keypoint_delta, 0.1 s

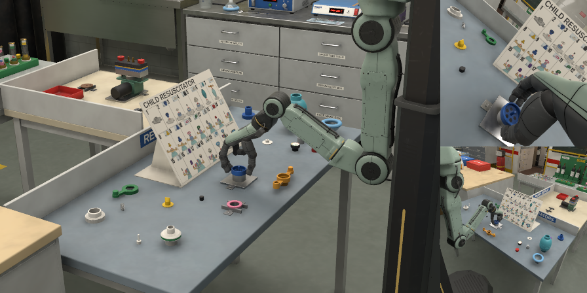R 42 947 2057, 0 100 0, -88 0 47, 54, tips 19 20 148, 31 92 150, 8 93 150, -14 48 77. Base. Camera 994, -1 39 92, 100 2 0

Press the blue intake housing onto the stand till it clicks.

R500500500t500500500i500500500m500500500r500501503 B500500500
